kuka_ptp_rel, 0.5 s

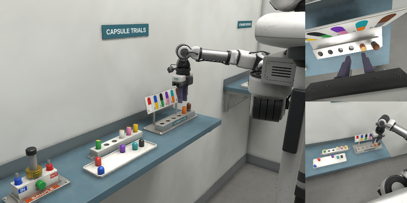R joints 74 102 -77 112 -73 97 -141, 659 -116 113, -2 0 -100, 4 -100 0, 31. Torso joints 618. Base. Camera -37 940 484, 61 -74 -29, -77 -64 0

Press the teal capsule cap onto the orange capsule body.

PTP_REL {A1 -10.81, A2 1.32, A3 0.24, A4 6.00, A5 1.54, A6 -2.52, A7 6.46}
